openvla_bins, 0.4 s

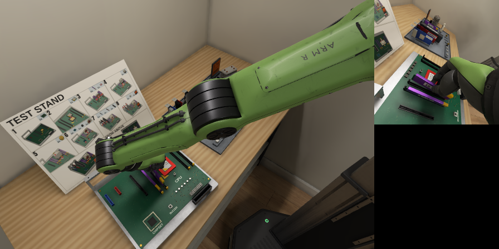R -115 143 716, -2 64 77, 78 -47 42, 1, tips 15 38 124, 24 54 126, 6 55 125, -10 43 56. Base. Camera 730, 0 -63 -78

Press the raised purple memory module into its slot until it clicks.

129 127 127 131 120 117 0 128 128 128 128 128 128 128 128 128 128 128 128 128 128 128
